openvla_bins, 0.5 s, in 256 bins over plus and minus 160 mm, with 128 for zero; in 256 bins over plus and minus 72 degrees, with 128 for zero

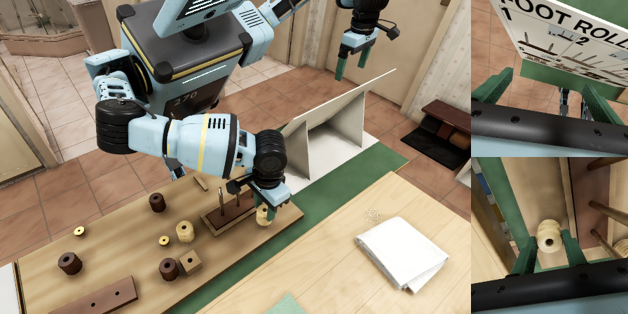R 75 136 741, 2 70 71, -58 -57 58, 40. L 361 -273 901, 2 71 71, -77 46 -44, 110. Base. Camera 702, -2 -71 -71

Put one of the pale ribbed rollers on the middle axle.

98 71 84 128 128 128 1 128 128 128 128 128 128 255 128 128 128
